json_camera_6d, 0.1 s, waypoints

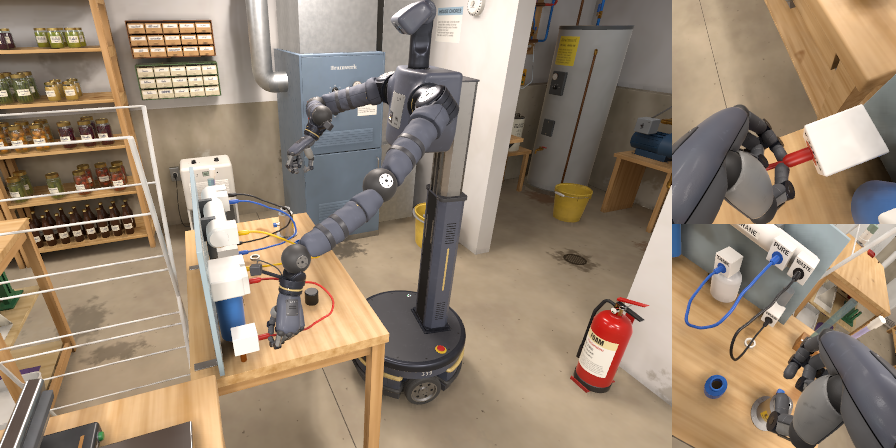R -127 -182 1459, 6 94 33, -91 19 -36, 8, tips 18 30 106, 18 64 108, 6 43 74, -10 41 66, -21 40 60. L -169 292 1022, -48 68 55, -33 -72 61, 0, tips 15 -38 105, 19 -53 108, 7 -45 63, -10 -43 56, -22 -42 51. Base. Camera 766, -1 -89 -45
{"right": {"position": [-0.127, -0.182, 1.459], "rotation": [0.403, 0.279, -0.872, -0.913, 0.188, -0.361], "gripper": 0.008, "thumb": [0.018, 0.030, 0.106], "index": [0.018, 0.064, 0.108], "middle": [0.006, 0.043, 0.074], "ring": [-0.010, 0.041, 0.066], "little": [-0.021, 0.040, 0.060]}, "left": {"position": [-0.169, 0.292, 1.022], "rotation": [-0.815, -0.110, -0.568, -0.329, -0.721, 0.610], "gripper": 0.000, "thumb": [0.015, -0.038, 0.105], "index": [0.019, -0.053, 0.108], "middle": [0.007, -0.045, 0.063], "ring": [-0.010, -0.043, 0.056], "little": [-0.022, -0.042, 0.051]}, "base": [0.000, 0.000, 0.000]}

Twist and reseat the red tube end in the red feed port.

{"right": {"position": [-0.131, -0.178, 1.458], "rotation": [0.394, 0.279, -0.876, -0.917, 0.189, -0.352], "gripper": 0.008, "thumb": [0.018, 0.030, 0.106], "index": [0.018, 0.063, 0.108], "middle": [0.007, 0.043, 0.074], "ring": [-0.010, 0.041, 0.065], "little": [-0.022, 0.040, 0.059]}, "left": {"position": [-0.173, 0.287, 1.020], "rotation": [-0.807, -0.141, -0.574, -0.309, -0.726, 0.614], "gripper": 0.001, "thumb": [0.021, -0.061, 0.090], "index": [0.024, -0.032, 0.091], "middle": [0.006, -0.045, 0.063], "ring": [-0.010, -0.043, 0.056], "little": [-0.022, -0.042, 0.051]}, "base": [0.001, 0.000, -0.003]}
